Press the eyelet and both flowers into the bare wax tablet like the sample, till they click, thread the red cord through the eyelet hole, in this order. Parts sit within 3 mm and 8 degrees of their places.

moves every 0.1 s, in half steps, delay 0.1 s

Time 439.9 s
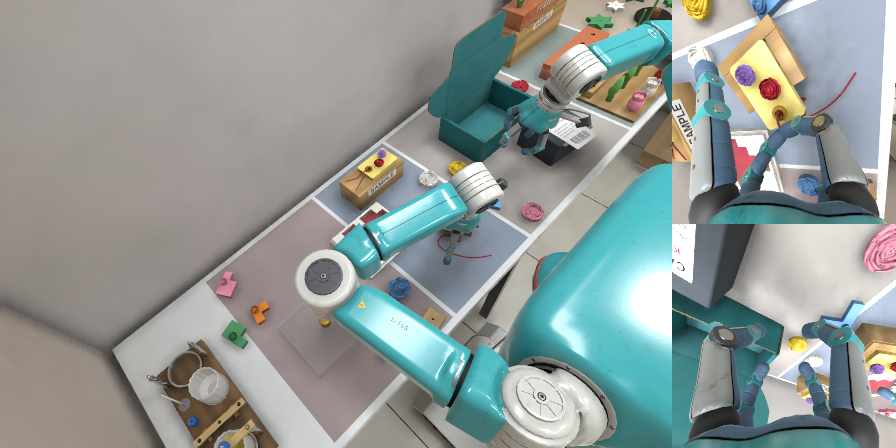C554 R587672421478595520411489457056t500465623i534500623m500534623r466500623e664634438 L545684371500595531596509472000t500504613i585500618m500494613r415500617e482639318

L500484500t500523500i506500496m500479500r495500496
L500474498t500526501i509500493m500474500r492500493
L502456498t500520501r493500494
L503442493t500510499
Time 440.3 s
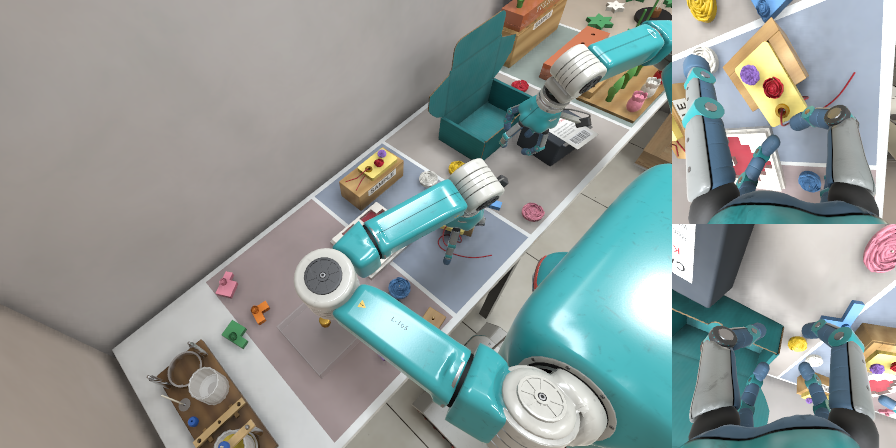C554 R587672421478595520411489457056t500465623i534500623m500534623r466500623e664634438 L545680371500595531596509472036t500526613i592500612m500476612r408500612e482636317

L502436473i503500497
L501436449498500500500t500501499
L501438430i501500499
L504444421498500500500
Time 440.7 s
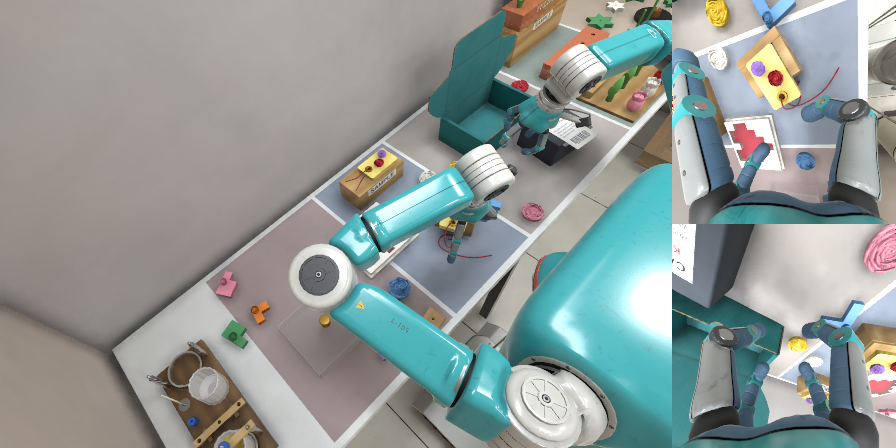C554 R587672421478595520411489457056t500465623i534500623m500534623r466500623e664634438 L545668365500595531596509472050t500532612i596500609m500469612r404500609e482630315

L504460434
L503476454498500500500
L502488479
hold
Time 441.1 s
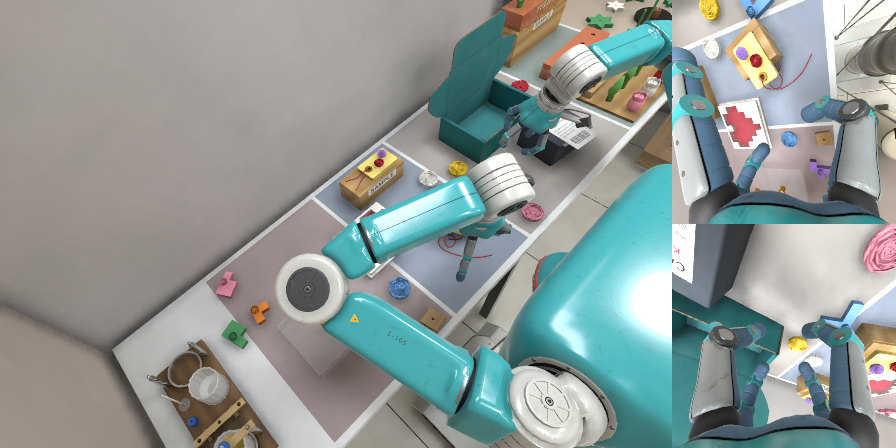C554 R587672420478595520411489457056t500465623i534500623m500534623r466500623e664634438 L545660351500595530596509472050t500532612i596500608m500468612r404500609e479623309

hold
hold
hold
hold
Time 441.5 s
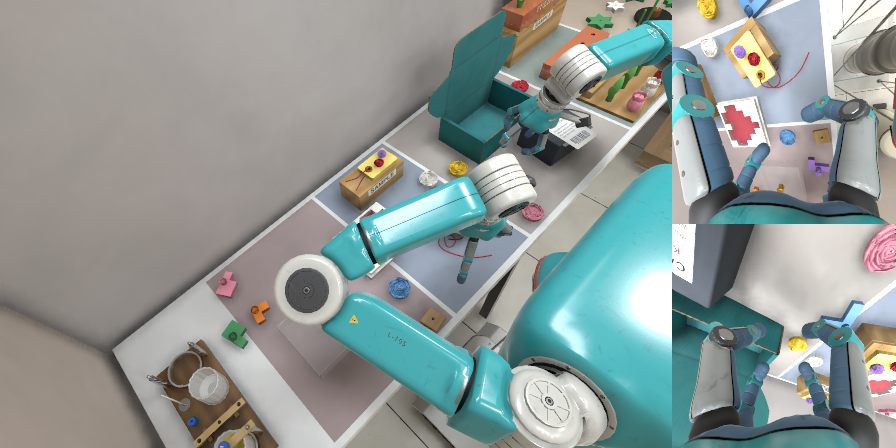C554 R587672420478595520411489457056t500465623i534500623m500534623r466500623e664634438 L545659351500596530596509472050t500532612i596500608m500468612r404500609e479623309

L500498498
hold
hold
hold
hold
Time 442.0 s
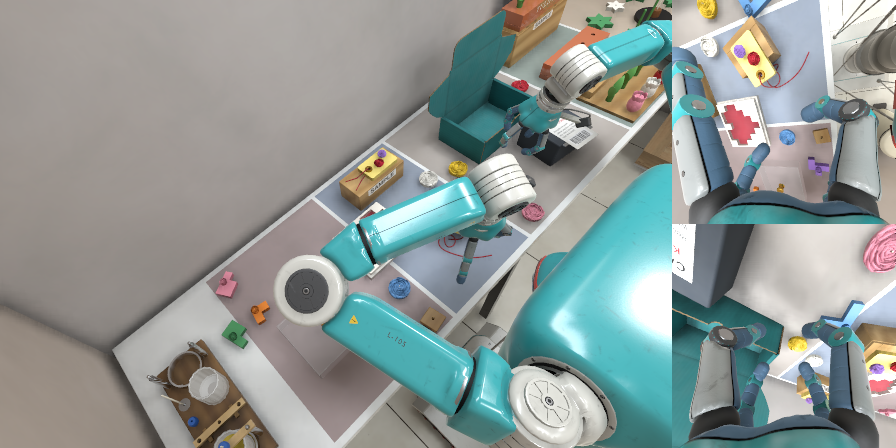C554 R587672420478595520411489457056t500465623i534500623m500534623r466500623e664634438 L545659351500596529596509472050t500532612i596500608m500468612r404500609e479623309

hold
hold
hold
hold
